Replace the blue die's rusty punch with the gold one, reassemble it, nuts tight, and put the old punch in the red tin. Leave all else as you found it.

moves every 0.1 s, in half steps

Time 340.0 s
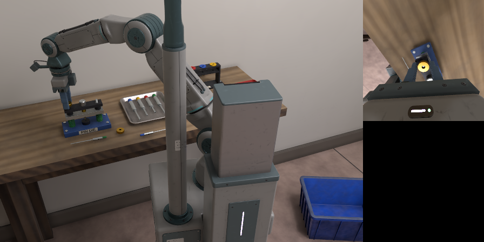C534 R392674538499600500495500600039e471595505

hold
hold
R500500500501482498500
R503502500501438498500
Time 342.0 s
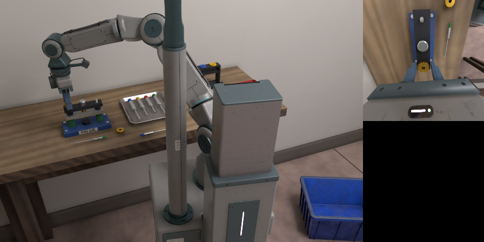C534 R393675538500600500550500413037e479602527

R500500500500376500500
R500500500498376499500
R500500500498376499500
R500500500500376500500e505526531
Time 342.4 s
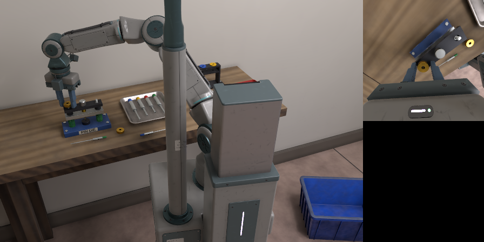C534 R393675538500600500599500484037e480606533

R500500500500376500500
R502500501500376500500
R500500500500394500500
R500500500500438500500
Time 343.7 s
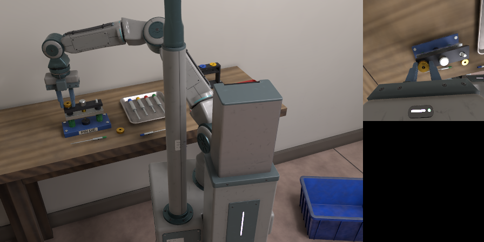C534 R393675538500600500600500506029e480608535

R503500500500626500500
R503500500500628500500
R503500500500628500500e495480472
R503500500503628500500
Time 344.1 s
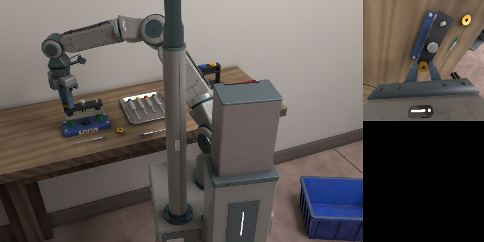C534 R392675538500600500567500426029e479603529

R503500500503628500500
R502500501501628498500
R502500501500626500500
R502500501502626501500e496486475
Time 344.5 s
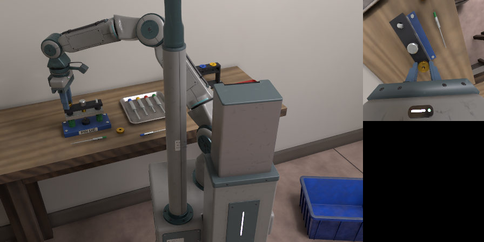C534 R392675538500600500485500401029e477600523

R502500501503626500500
R502500501501626498500
R502500501501626498500
R502500501503624500500
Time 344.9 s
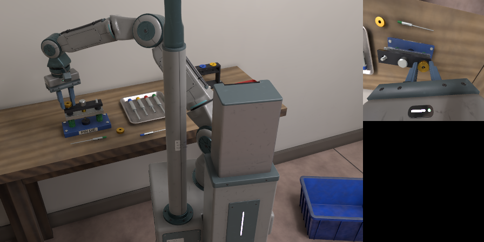C534 R392675538500600499413499450029e476598517

R502500501503624500500
R502500501501624498500
R502500501501626498500
R502500501501626498500e492496477
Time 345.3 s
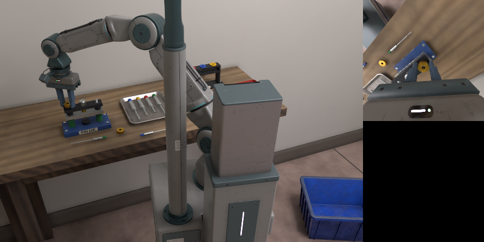C534 R392675538499600499407500536029e474596511

R502500501501624498500
R502500501501624498500
R502500501501624498500
R502498501501606498500
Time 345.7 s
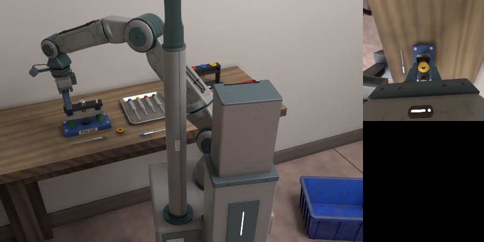C534 R392675538500600500469500595029e472595506

R502498501501560498500
R502498501501520498500
hold
R502498501500500500500
hold
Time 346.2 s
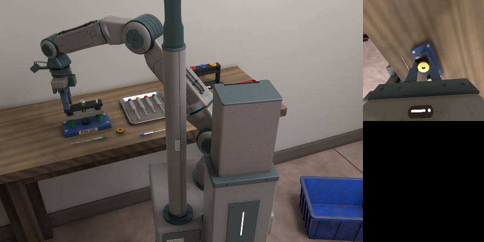C534 R392675538500600500496500600029e471595505

hold
R502498501500500500510
R502498501500500500508
hold
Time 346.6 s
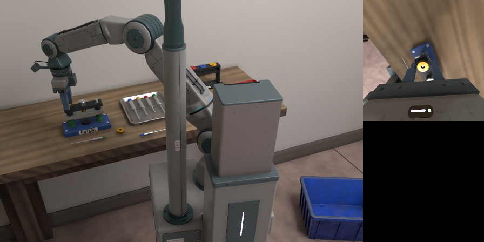C534 R393675538500600500497500600037e471595505

hold
R501500498500480500500
R501500498500434500500
R500500500500396500500
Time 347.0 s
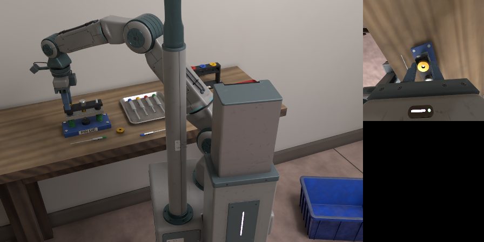C534 R393675538500600500477500597037e471595506

R500500500500378500500
R500500500498376499500e513504531
R500500500498376499500
R502500501497376500500
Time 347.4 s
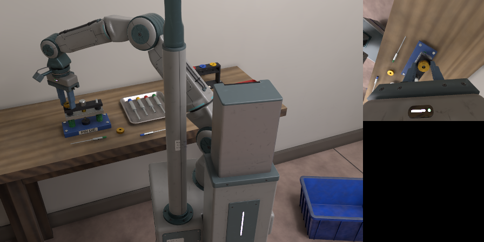C534 R392675538500600500411500545037e473596511

R501500498497376500500
R500498500499376502500
R499500502500376500500
R500500500500374500500
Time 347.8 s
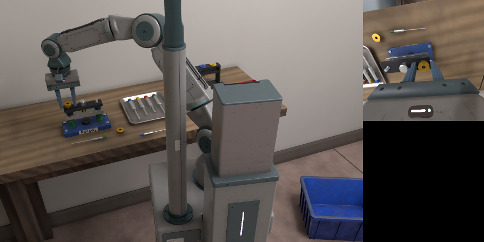C534 R393675538500600500409500459037e476597516

R501500498498374499500
R502498501498376499500e510514534
R500500500498376499500
R500500500500376500500
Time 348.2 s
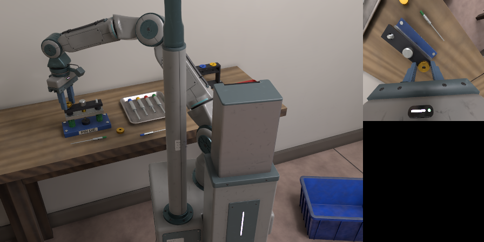C534 R393675538500600500475500403037e477600523

R501500498500376500500
R501498498498376499500
R499500502498376499500
R500500500499376502500e507524535
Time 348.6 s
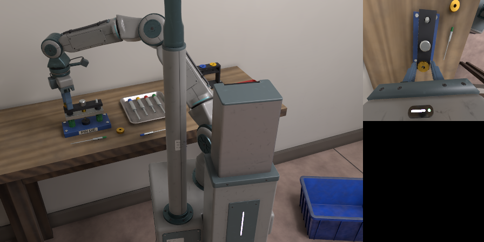C534 R393675538501600500559500420037e479603528

R500500500499376502500
R502500501500376500500
R500498500500376500500
R501500498498376499500
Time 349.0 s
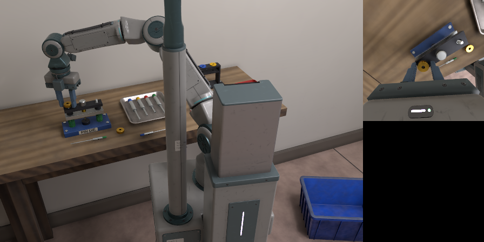C534 R393675538500600500600500495037e480607534

R500500500498376499500e503528531
R500500500500394500500
R502500501500438500500
R501500498500480500463
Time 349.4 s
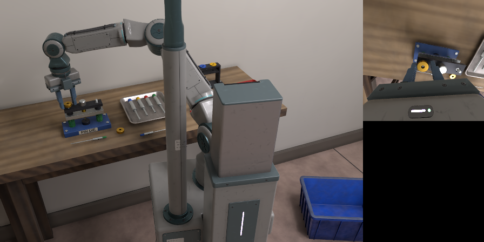C534 R393675538500600500579500561037e481612539

R498500499500498500500
hold
hold
R502500501500520500500
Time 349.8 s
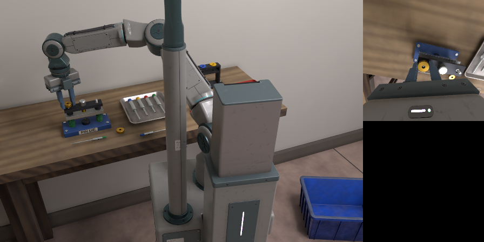C534 R393675538500600500578500562029e481612539

R502500501500564500500
R502500501500604500500
R502500501500622500500e498478474
R502500501501626498500
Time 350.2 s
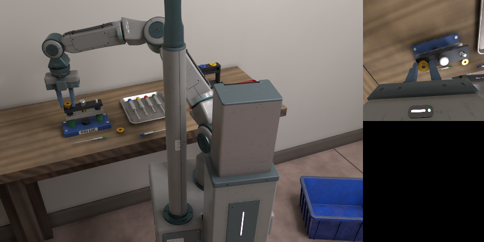C534 R393675538500600500600500506029e480608535

R502500501503626500500
R502500501503626500500
R502500501501626498500e494480474
R502500501500626500500
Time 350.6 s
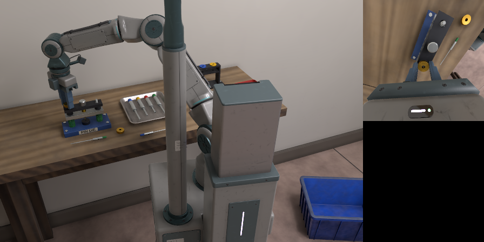C534 R392675538500600500567500426029e479603529

R504500501501626498500
R504500501501626498500
R504500501501626498500
R504500501501624498500
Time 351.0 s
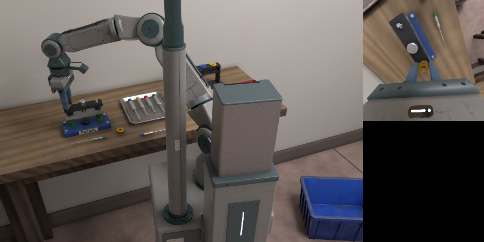C534 R392675538500600499484499401029e478600523

R503500500501624498500e491490474
R503500500501626498500
R503500500501626498500
R503500500501624498500
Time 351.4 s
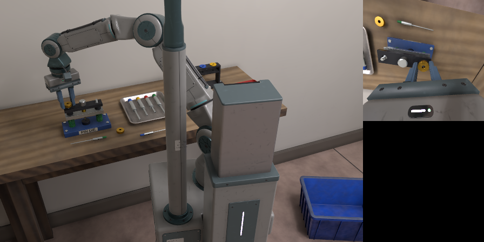C534 R392675538499600499413499451029e476597517

R503500500501624498500
R503500500501624498500
R503500500501626498500
R503500500501626498500e489498478
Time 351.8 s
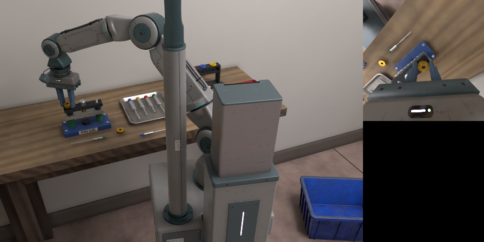C534 R392675538499600500407499536029e474596511

R503498500501624498500
R503498500501624498500
R502498501501624498500
R502498501501606498500
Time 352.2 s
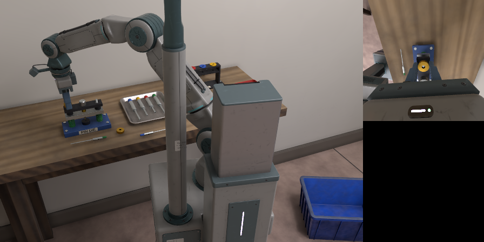C534 R392675538500600500469500595029e472595506

R502498501500562500500
hold
hold
R502498501500498500510
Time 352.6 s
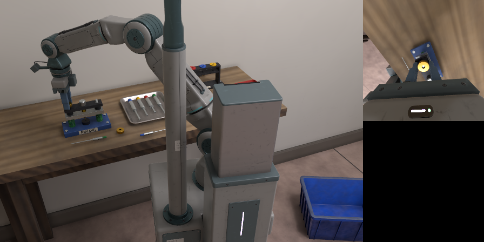C534 R392675538500600500496500600029e471595505

R502498501500498500508
hold
hold
R500500497500496500500
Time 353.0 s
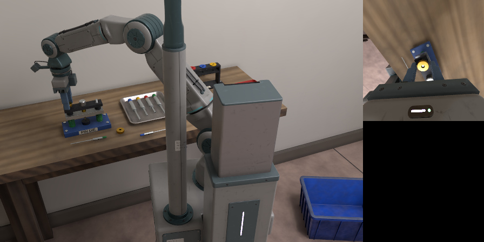C534 R393675538500600500496500600037e471595505

R500500497500460500500
R500500500500414500500
R502502501498384499500
R502500501498376499500
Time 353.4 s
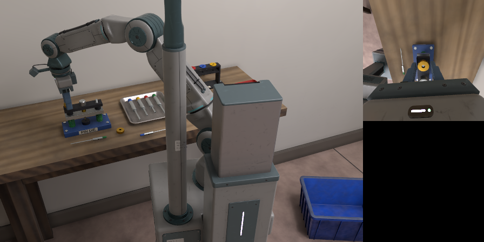C534 R393675538500600500448500585037e472595507

R500500500498376499500
R500500500500376500500e513504531
R500500500499376502500
R502498501497376500500
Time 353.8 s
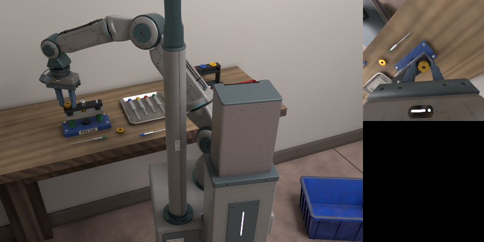C534 R393675538500600500401500513037e475596513

R500500500498376499500
R500502500500374500500
R500500500500374500500
R502498501498376499500
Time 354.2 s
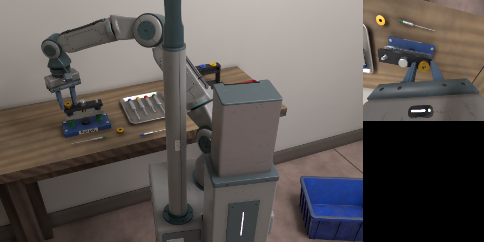C534 R393675538500600500428500431037e477598519

R500500500498376499500
R500502500498376499500e510516534
R500500500500376500500
R500500500500376500500
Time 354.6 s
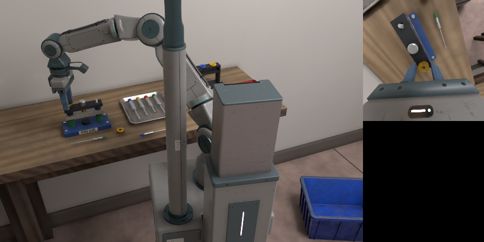C534 R393675538500600500508500400037e478601525

R501500498497376500500
R501500498498376499500
R502500501500376500500
R500500500500376500500e507524532
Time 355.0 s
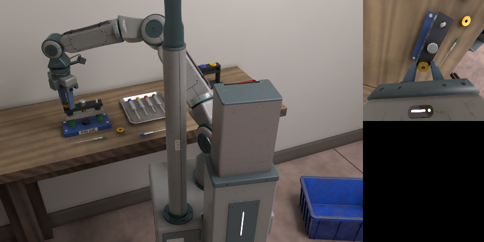C534 R393675538500600500582500443037e480604530

R500500500498376499500
R499500502498376499500
R500498500499374502500
R500498500499378502500
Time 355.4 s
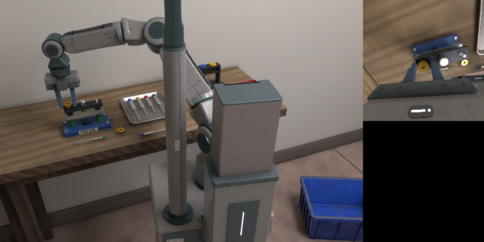C534 R393675538500600500596500529037e481609537

R500500500500416500500e502522521
R500500500500464500463
R501500498500492500500
hold
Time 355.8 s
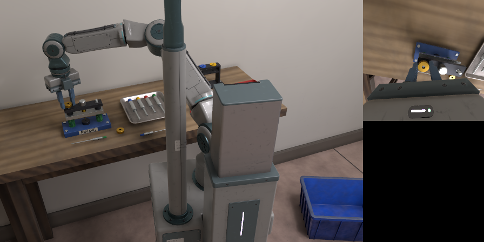C534 R393675538500600500578500562029e481612539

hold
R503498500500504500500
R503500500500542500500
R503500500501588498500
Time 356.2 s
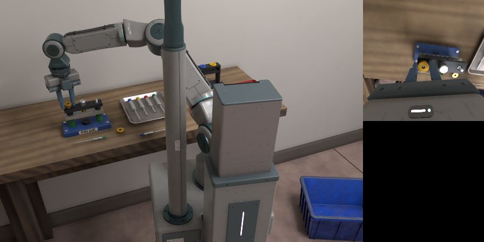C534 R393675538500600500588500547029e481611539

R503500500501618498500
R503500500501626498500
R503500500501626498500e496478475
R503500500501626498500
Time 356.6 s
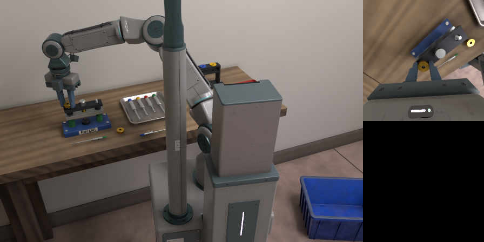C534 R392675538500600500593500462029e480606533

R503500500500626500500
R503500500501626498500
R503500500501626498500
R503500500501628498500
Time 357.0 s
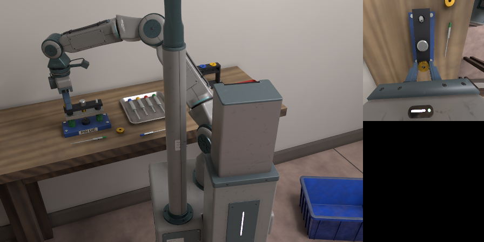C534 R392675538500600500529500404029e479602527

R503500500501628498500
R502500501501626498500e494488474
R502500501501626498500
R502500501503626500500
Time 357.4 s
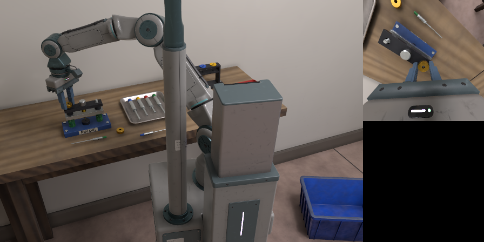C534 R392675538500600499443499418029e477599521

R502500501503626500500
R502500501503624500500
R502500501501624498500
R502500501501624498500
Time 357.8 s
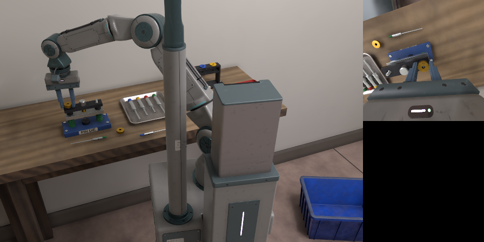C534 R392675538499600499400499492029e475597515

R502500501501626498500e492494477
R502500501501626498500
R502500501501624498500
R502500501501624498500
